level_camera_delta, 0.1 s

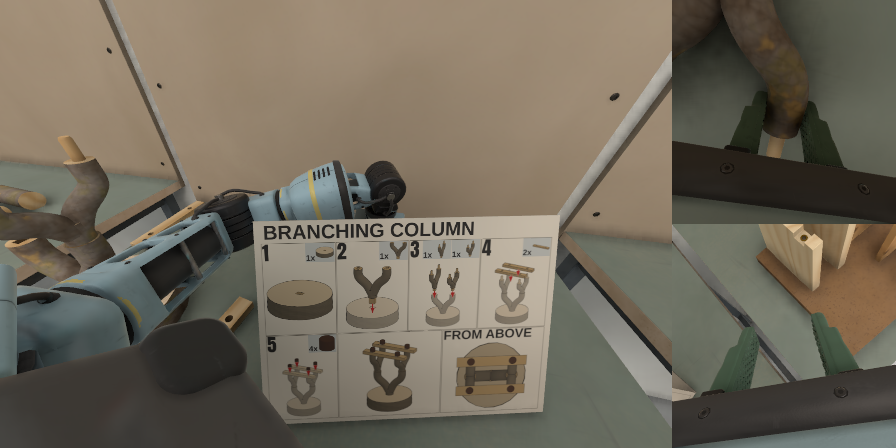R 532 188 -48, 47 72 50, 72 1 -69, 50. L 102 404 434, 3 99 13, 98 0 -20, 31. Base. Head 41 36. Camera 437, 0 59 81, 100 0 0

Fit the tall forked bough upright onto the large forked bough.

R500500500500500500501 L493454496490488495470 B500500500
